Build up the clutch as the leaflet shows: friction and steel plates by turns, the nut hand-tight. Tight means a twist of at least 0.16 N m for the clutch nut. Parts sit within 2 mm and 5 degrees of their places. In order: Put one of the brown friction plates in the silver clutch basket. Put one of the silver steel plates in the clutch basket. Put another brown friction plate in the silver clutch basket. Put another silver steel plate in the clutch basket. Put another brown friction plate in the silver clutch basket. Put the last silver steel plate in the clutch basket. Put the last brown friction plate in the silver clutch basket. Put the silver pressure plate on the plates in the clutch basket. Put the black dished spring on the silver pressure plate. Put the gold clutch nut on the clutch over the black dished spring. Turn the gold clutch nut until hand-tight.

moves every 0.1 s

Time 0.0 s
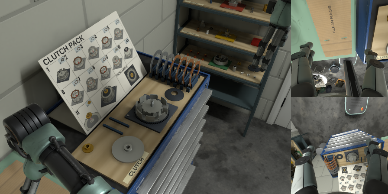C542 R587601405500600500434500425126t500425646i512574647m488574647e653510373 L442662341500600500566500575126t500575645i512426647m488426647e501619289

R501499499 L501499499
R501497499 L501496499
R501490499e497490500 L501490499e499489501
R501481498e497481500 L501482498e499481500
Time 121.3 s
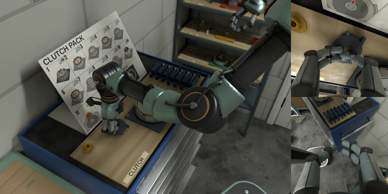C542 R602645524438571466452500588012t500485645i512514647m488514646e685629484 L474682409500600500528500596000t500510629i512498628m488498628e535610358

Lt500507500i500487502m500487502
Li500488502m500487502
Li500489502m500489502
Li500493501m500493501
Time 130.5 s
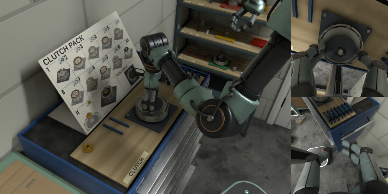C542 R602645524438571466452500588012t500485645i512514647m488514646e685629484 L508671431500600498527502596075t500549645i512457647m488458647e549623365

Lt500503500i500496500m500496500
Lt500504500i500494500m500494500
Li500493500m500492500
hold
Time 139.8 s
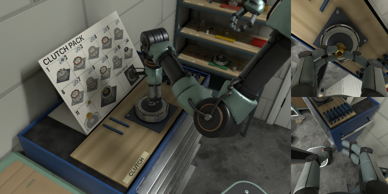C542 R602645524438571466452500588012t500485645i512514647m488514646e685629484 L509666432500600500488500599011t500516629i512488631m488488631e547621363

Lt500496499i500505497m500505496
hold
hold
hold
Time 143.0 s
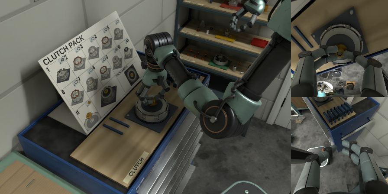C542 R603645524438571466452500588012t500485645i512514647m488514646e685629484 L508670432493600497593507537011t500516630i512489631m488488630e552624365

L500499500500559500500
L501499500500559500500
L501499500500560500500
L501499500500560500500
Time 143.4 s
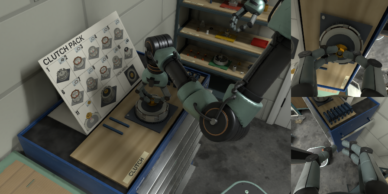C542 R602645524438571466452500588012t500485645i512514647m488514646e685629484 L508670432493600502593507464011t500517630i512489631m488488630e550622361

L501499500500558500500
L501499500500560500500
L501499500500560500500
L501499499500560500500
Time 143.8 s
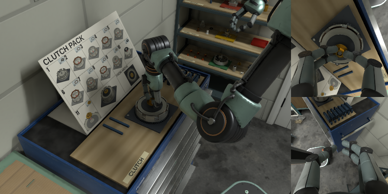C542 R602645524438571466452500588012t500485645i512514647m488514646e685629484 L508670432498600507524507403011t500517630i512489631m488488630e548620359

L502499499500558500500
L502499499500559500500
L502499499499559500500
L501499499500560501500
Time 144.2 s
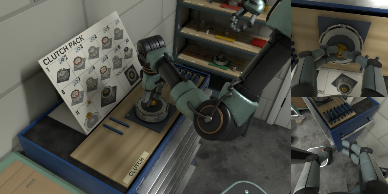C542 R602645524438571466452500588012t500485645i512514647m488514646e685629484 L509670432504600506445507417011t500517630i512489631m488488630e546620360

L501499499500560501500
L501499499500559500500
L501499499499558500500
L501499499500558500500
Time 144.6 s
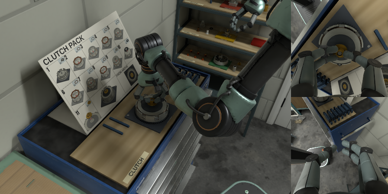C542 R602645524438571466452500588012t500485645i512514647m488514646e685629484 L509670432507600501401507486011t500516630i512489631m488488630e546621364

L501499498500556500500
L501499498500545500500
L501499499500530501500
L501499499500515501500
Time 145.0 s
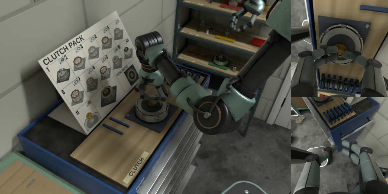C542 R602645524438571466452500588012t500485645i512514647m488514646e685629484 L509670432506600496413507548011t500517630i512489631m488488630e548623367

hold
hold
hold
L501499499501500501500t500498500i500503499m500503499
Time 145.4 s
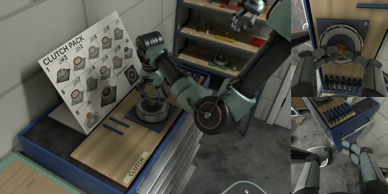C542 R602645524438571466452500588012t500485645i512514647m488514646e685629484 L509670432505600496415507552011t500517630i512489631m488488630e548623368

L500499499502499503500t500501500i500501500m500501500
L500499499503494504500t500502500i500498500m500498500
L500499500503486504500t500503500i500497500m500497500
L500500500502472503500t500504500i500495500m500496500
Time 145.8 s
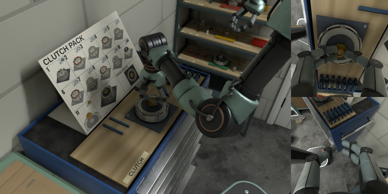C542 R603645524438571466452500588012t500485645i512514647m488514646e685629484 L508670432501600500408501539016t500519630i512486631m488486630e548622364

L500500500500459502500i500492500m500494500
L501499499500449500500i500493499
L501498499500443500500i500496499m500496500
L501498499500441500500i500499500
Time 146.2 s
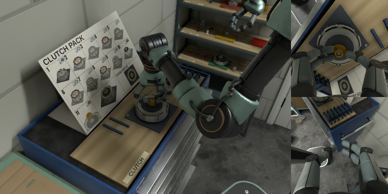C542 R602645524438571466452500588012t500485645i512514647m488514646e685629484 L508670432500600500406500466025t500522630i512480630m488481630e549622364

L501499499500439500500
L501499499501440500500t500499499
L501499499500440500500
L502499499500441500500t500499500
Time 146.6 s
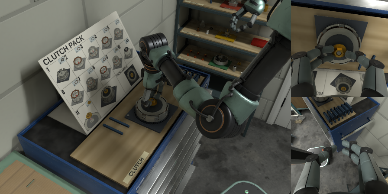C542 R602645524438571466452500588012t500485645i512514647m488514646e685629484 L508670432500600500464500407024t500521629i512480631m488480630e549622364

L502499499500440500500
L502499499500440500500
L501499500500439500500
L501499500500439500500
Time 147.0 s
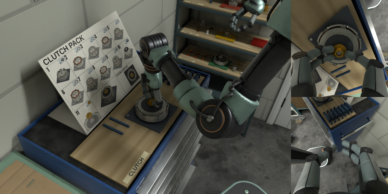C542 R602645524438571466452500588012t500485645i512514647m488514646e685629484 L509670432500600500547500412024t500521630i512480631m488480630e549622364

L501499500500441500500
L502499499500441501500
L502499500500440501500
L501499500501439500500
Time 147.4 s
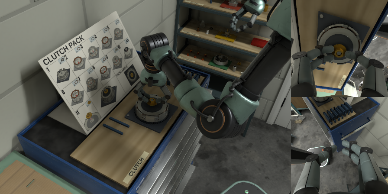C542 R602645524438571466452500588012t500485645i512514647m488514646e685629484 L509670432500600500598500478024t500521630i512480631m488480630e549623364

L501499500501440500500
L501499499500441500500
L501499499500439500500
L500499500500439500500
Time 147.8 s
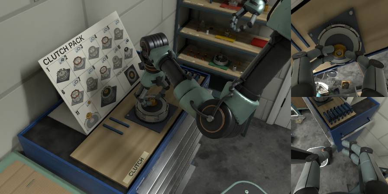C542 R602645524438571466452500588012t500485645i512514647m488514646e685629484 L509670432500600500580500560024t500521630i512480631m488480630e549623364

L500499500500441500500
L501499500500444500500
L501499499500450500500
L501499499500463500500
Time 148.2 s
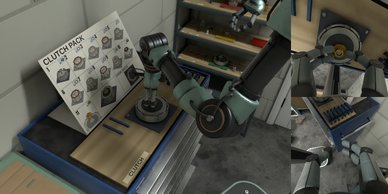C542 R602645524438571466452500588012t500485645i512514647m488514646e685629484 L509670432500600500518500598024t500521630i512480631m488480630e549623364

L501499499500477501500
L501499500500489501500
hold
hold
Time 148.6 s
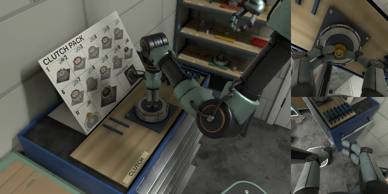C542 R602645524438571466452500588012t500485645i512514647m488514646e685629484 L509671432499600500503500600024t500521630i512480631m488480630e549623365

hold
L501499498500499500500t500495500i500505500m500505500
hold
L501499497500498500500i500505500
L501499497t500502500i500505500m500505500
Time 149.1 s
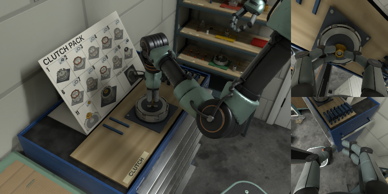C542 R602645524438571466452500588012t500485645i512514647m488514646e685629484 L509670432500600500501500600016t500517630i512484631m488484630e549623364

L501499497i500505500m500505500
L501499497500503500500i500505500m500505500
L500499498500516500500i500505500m500505500
L500499499500531500500i500505500m500505500
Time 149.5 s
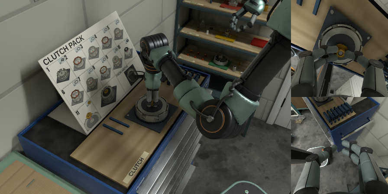C542 R602645524438571466452500588012t500485645i512514647m488514646e685629484 L508670431500600500509500600013t500520630i512490631m488490630e549622363

L500499500500545500500i500505500m500499500
L499499501500554500500t500494498i500503498m500502499
L499500501500558500500t500486493i500508494m500507495
L500499501500559500500t500481488i500513490m500513491
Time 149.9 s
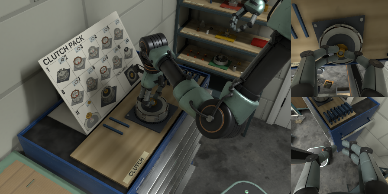C542 R602645524438571466452500588012t500485645i512514647m488514646e685629484 L508670432500600500573500569012t500519630i512491631m488490631e548622364

L500499501500559500500t500480488i500515490m500515491
L500499501500559500500i500517489m500516490
L500499501500558500500
L501499501500558500500t500480487
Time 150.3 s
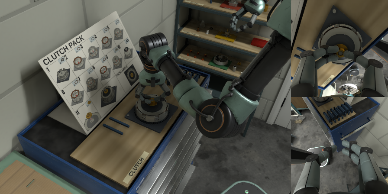C542 R602645524438571466452500588012t500485645i512514647m488514646e685629484 L508670432500600500600500492011t500518630i512490632m488490631e549622364

L501499501500559500500
L502500501500559500500
L502500501500560500500
L502500501500560500500
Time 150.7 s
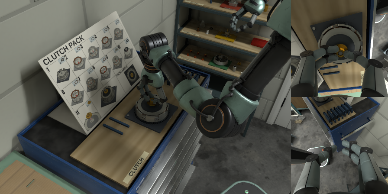C542 R602645524438571466452500588012t500485645i512514647m488514646e685629484 L508670433499600500561500421011t500518630i512490632m488490631e549623365

L502500501500560499500
L503500500500558500500
L503500500500558500500
L503500500500559500500
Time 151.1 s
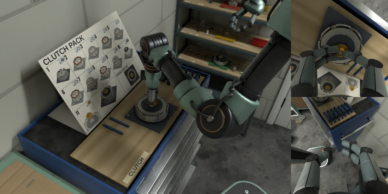C542 R602645524438571466452500588012t500485645i512514647m488514646e685629484 L509670433500600500480500402011t500518630i512490632m488490631e549623365

L503500499499558500500
L503500499500558500500
L503500499500558500500
L502500498500559500500
